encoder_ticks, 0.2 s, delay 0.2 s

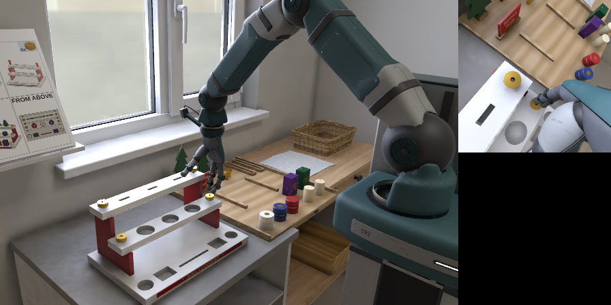R joints 93 42 95 42 93, 66 -541 976, 60 -6 -80, -80 8 -60, 96, tips 15 -12 123, 23 106 124, 7 112 124. Torso joints 740. Base. Camera 763 197 1439, -70 -63 -35, -68 73 3
3105,2531,3132,2528,3101,96,15,-12,123,23,106,124,7,112,124,740,0,0,2048

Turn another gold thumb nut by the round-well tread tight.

3125,2528,3142,2519,2496,96,15,-12,124,23,107,124,6,106,125,740,0,0,2048
